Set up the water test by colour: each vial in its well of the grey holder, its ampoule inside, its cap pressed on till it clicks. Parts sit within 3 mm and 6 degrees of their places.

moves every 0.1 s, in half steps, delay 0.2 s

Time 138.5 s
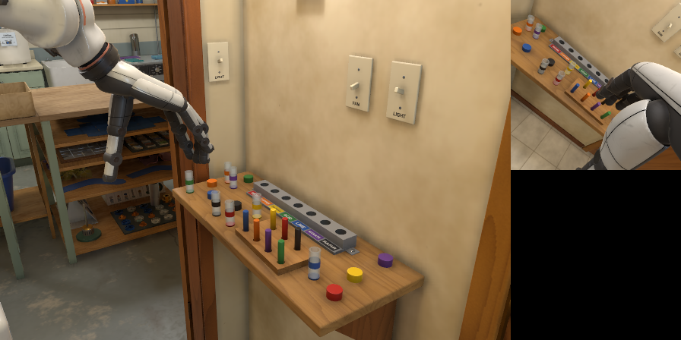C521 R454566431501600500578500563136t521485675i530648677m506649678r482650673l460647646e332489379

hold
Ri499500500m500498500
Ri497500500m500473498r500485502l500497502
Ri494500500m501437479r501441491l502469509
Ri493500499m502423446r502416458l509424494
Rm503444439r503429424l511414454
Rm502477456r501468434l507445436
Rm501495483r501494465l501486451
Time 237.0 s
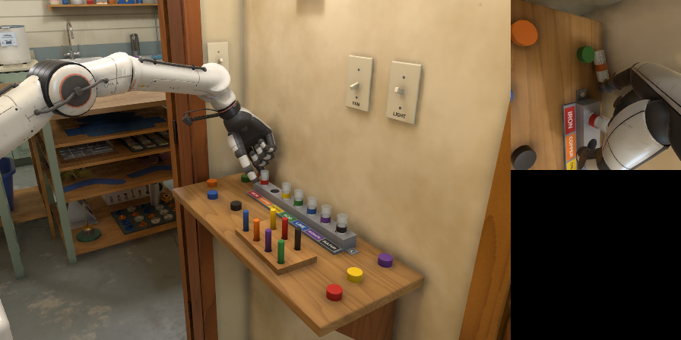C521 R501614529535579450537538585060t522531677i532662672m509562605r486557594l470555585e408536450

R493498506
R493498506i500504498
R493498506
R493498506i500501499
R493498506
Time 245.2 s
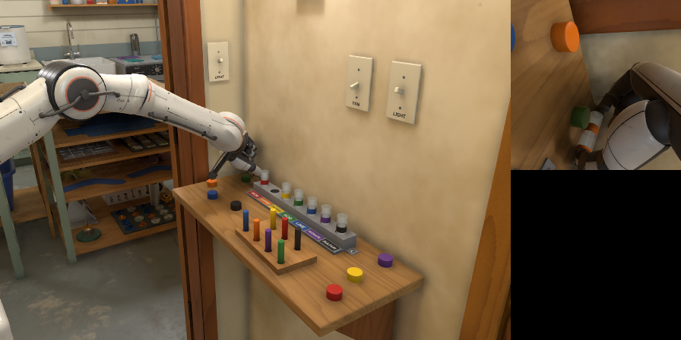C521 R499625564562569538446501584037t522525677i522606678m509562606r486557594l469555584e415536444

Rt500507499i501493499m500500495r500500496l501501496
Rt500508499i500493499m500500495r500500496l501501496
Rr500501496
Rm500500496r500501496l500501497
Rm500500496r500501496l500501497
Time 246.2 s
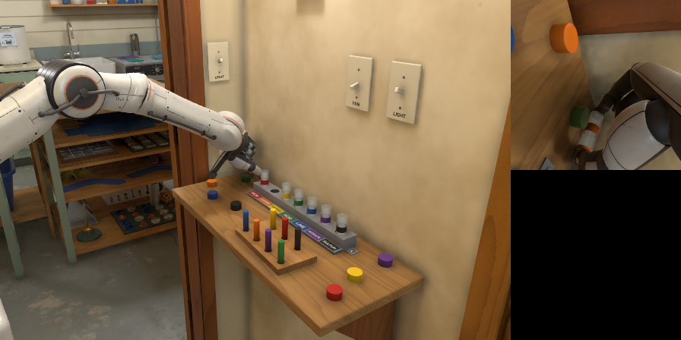C521 R499624564562569538446501584035t522526676i521604678m509562592r486558582l469558574e415535444

R483458484498502510500
R486464481496506520500
R493468475493510525500
R493474471491514531500
R492478468490516533500
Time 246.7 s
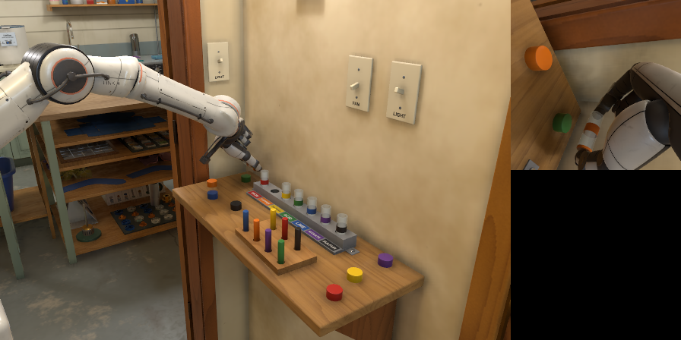C521 R494614560556575536449497586036t522526676i521604678m509564589r485560580l469560572e412528441

R491482466489516530500
R492486464487518529500
R491490466487520529500
R490490467487520529500
R490492467486520527500
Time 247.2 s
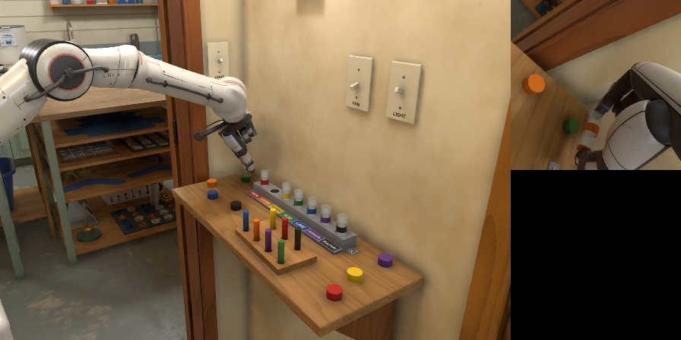C521 R491611551536591520464493593036t522526676i521604678m509564589r485560580l469560572e413525438

R492492468485522524500
R491494470483524523500
R492494473483524523500
R492496473484524522500
R494498473486526518500
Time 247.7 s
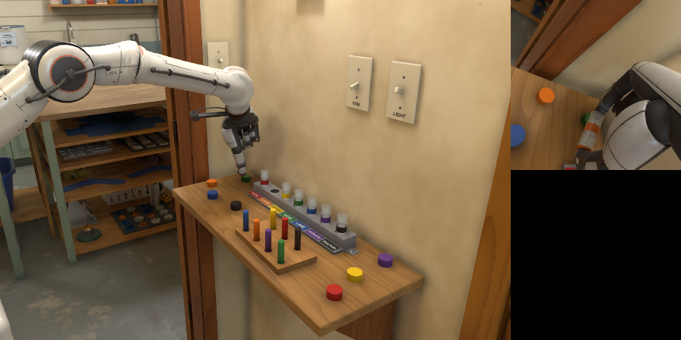C521 R488610542515599502486500599036t522526676i521604678m509564589r485560580l469560572e414526438

R494496473484526517500
R494498473484526517500
R495498476485528515500
R495500476484530513500
R497500477484530511500
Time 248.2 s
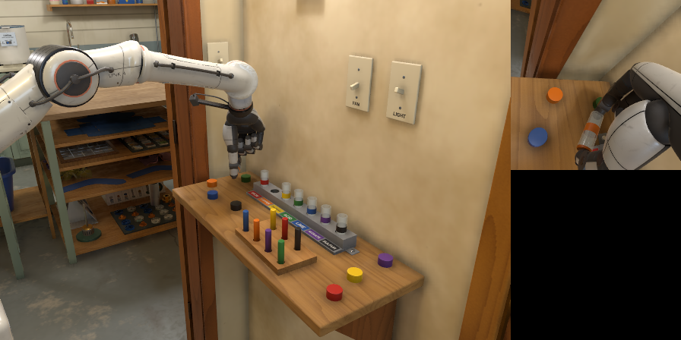C521 R485610535498599488507512599036t522526676i521604678m509564589r485560580l469560572e415528439

R497500477484528511500
R497500477483530508500
R499500478484532506500
R498500480484532506500
R498500480485530504500
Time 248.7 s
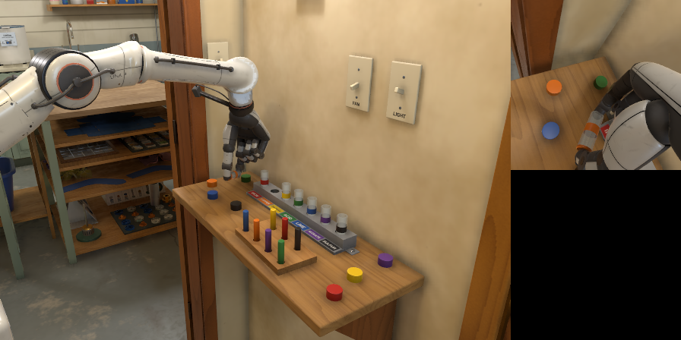C521 R484610528480595477536529588036t522526676i521604678m509564589r485560580l469560572e415530439

R497500477486530503500
R497500477487532501500
R499500478487534499500
R499500478488534497500
R501498478489532495500
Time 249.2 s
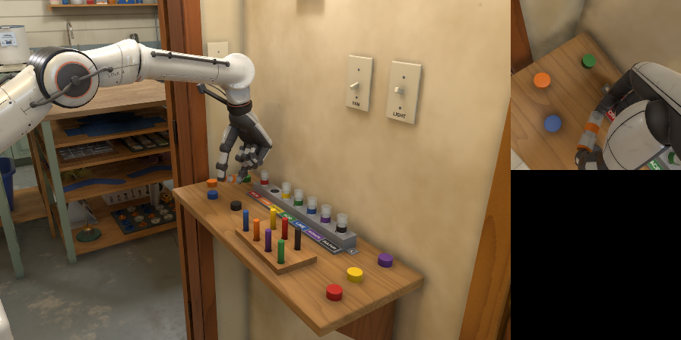C521 R483611522468591473560541569036t522526676i521604678m509564589r485560580l469560572e414529440

R501498478489532495500
R501498478490532493500
R499500478492532492500
R499500478492534492500
R501500478493534491500
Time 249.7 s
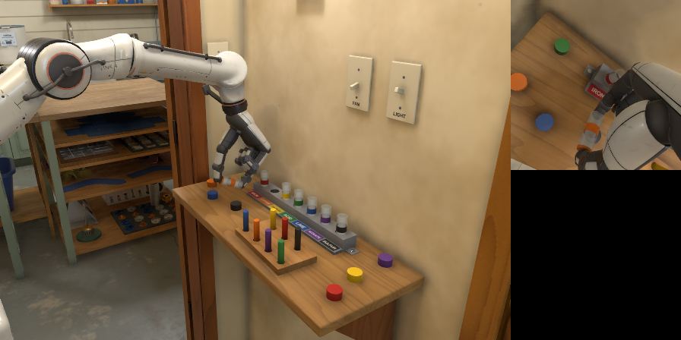C521 R483611517464590475578543545036t521526676i521604678m509564589r485560580l469560572e411525440

R502502479492532488500
R501500477495532487500
R500500476495532487500
R499502478496532485500
R499504478496532483500
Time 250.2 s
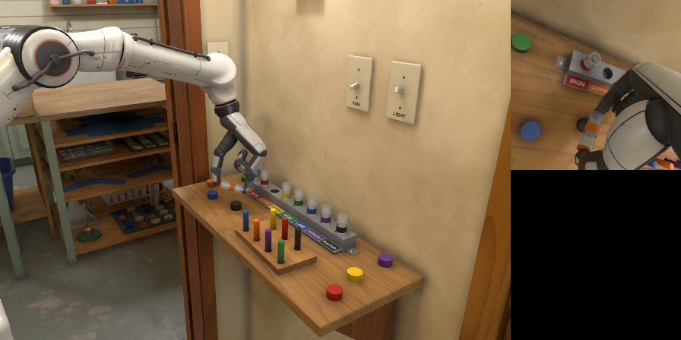C521 R484612511466593483593536511036t521526676i521604678m509564589r485560580l469560572e407520438

R499504478498530484500
R498506475501530483500
R496508474502530481500
R496508474502528481500
R495514476502528481500
